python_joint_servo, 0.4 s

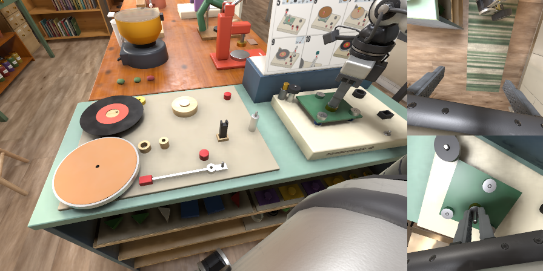R joints 89 109 -85 105 -89 95 -20, 259 -546 90, 0 0 -100, 28 -96 0, 13. L joints 126 85 -94 124 111 -114 104, 290 350 211, 0 0 -100, -87 50 0, 110. Torso joints 318. Base. Head -32 48. Camera 107 -42 389, 57 -35 -74, -53 -85 0
right.servo_j([1.562, 1.896, -1.476, 1.841, -1.545, 1.657, -0.341])
right.gripper.move(0.013)
left.servo_j([2.190, 1.483, -1.641, 2.168, 1.943, -1.983, 1.809])
left.gripper.move(0.110)
torso.move(0.318)
base.move(0.000, 0.000, 0.000)
head.move(-0.558, 0.836)

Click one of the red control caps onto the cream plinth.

right.servo_j([1.567, 1.890, -1.441, 1.836, -1.537, 1.695, -0.339])
right.gripper.move(0.014)
head.move(-0.555, 0.836)
